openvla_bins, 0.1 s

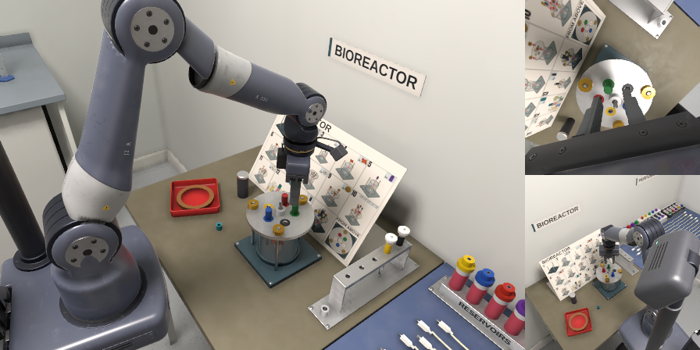R 73 43 884, -3 80 60, -10 59 -80, 34. Base. Camera 772, 2 -80 -60

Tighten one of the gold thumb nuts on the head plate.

132 125 133 129 95 103 78 128 128 128
